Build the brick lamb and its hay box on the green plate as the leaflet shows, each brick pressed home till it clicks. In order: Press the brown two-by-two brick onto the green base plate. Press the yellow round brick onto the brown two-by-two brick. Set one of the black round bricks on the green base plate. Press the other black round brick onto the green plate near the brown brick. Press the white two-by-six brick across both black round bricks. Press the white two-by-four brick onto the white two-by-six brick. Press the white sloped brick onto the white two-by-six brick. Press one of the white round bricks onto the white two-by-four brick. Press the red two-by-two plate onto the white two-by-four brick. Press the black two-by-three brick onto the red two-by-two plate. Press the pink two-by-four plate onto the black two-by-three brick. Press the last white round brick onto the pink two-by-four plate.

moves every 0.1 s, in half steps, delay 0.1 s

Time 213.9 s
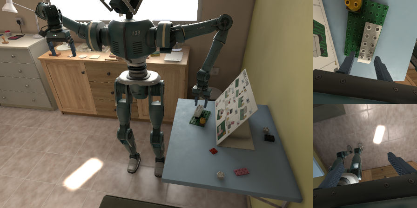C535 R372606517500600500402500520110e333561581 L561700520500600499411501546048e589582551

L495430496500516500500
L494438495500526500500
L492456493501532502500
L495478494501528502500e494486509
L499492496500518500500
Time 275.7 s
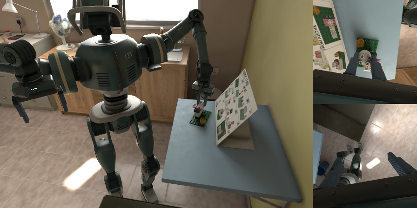C535 R403606387500600500410500456110e334562414 L556678495500600499414500551029e546573551

L497534548
L500530522502496500500
L500520506
hold
hold
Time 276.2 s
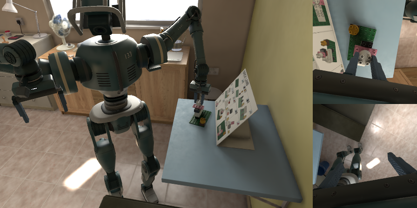C535 R404606387500600500410500456110e334561414 L555685506500600500412500548029e544571552

hold
L498504498498500500500
L498510496
L500512498
L502510502
L500508504
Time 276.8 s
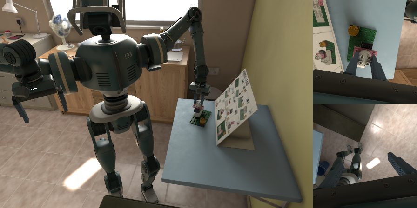C535 R404606387500600500410500456110e334561414 L555687506500600499412500548029e545572551

L500508504
L500512500
L500516500
L500520500
L500522500
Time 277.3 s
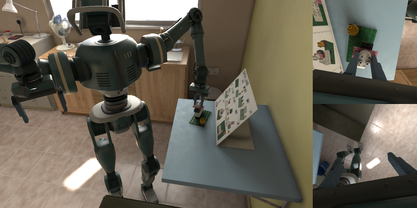C535 R403606387500600500410500456110e334561414 L555689506500600499412501548029e547573551

hold
L500520500
L500512500
L500504500
L500502500
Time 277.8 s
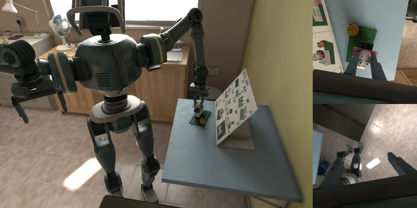C535 R403606387500600500410500456110e334562414 L555689506500600499412501548029e547573551

hold
hold
L500502498500500500518
hold
hold
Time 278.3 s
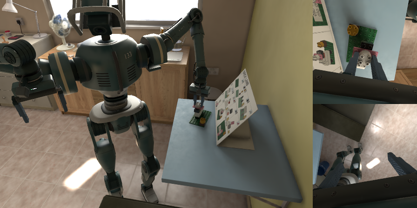C535 R403606387500600500410500456110e334561414 L555689506500600499412501548035e547573551

hold
L500498500
L500486500
L500468500
L500440500e458462519
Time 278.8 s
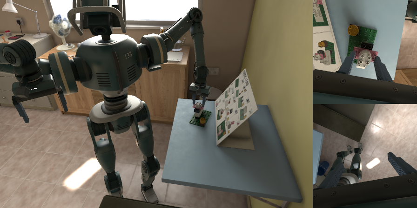C535 R404606387500600500410500456110e334561414 L555687506500600499412500548047e546572551

L498418500500500500540e440450523
L498414500500500500540e436448519
L498420500500500500540e440456515
L500444500502500502540
L500464502502500502540
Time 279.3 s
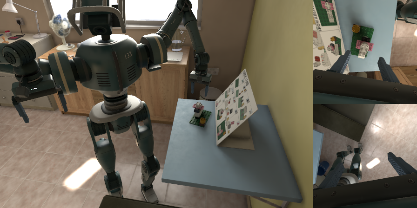C535 R403606387500600500410500456110e334561414 L555667506501600500412501547073e532561556

L500486500500500500532
L500496500
L500500500500500500500
hold
hold
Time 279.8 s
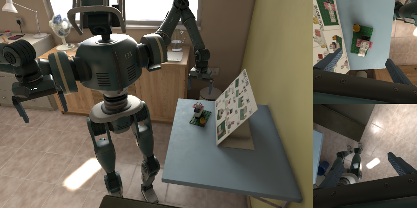C535 R404606387500600500410500456110e334561414 L555664506500600500412500547110e529559556

hold
hold
hold
hold
hold
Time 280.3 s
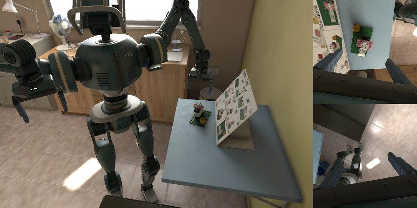C535 R404606387500600500410500456110e334561414 L555664506500600500412500547110e529559556

hold
hold
hold
hold
hold
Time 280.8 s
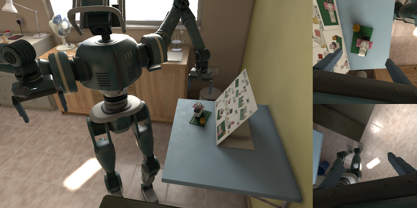C535 R404606387500600500410500456110e334561414 L555664506500600500412500547110e529559556

done
